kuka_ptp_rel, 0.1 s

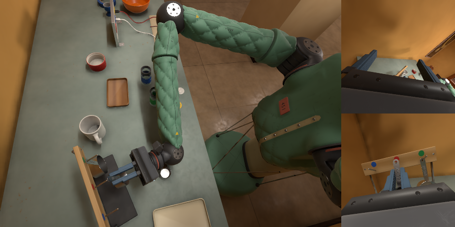R joints 98 13 -112 111 -24 -77 -62, 773 224 182, 85 45 27, 47 -88 0, 13. L joints 149 -3 122 113 113 99 -102, 699 554 438, 87 -50 -7, -43 -81 40, 110. Torso joints 507. Camera 668 283 741, -10 -45 -89, -99 1 11

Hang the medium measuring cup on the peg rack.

R: PTP_REL {A1 -0.08, A2 -0.14, A3 0.02, A4 -0.30, A5 -0.03, A6 0.13, A7 0.05}
R: GRIP(0.2)
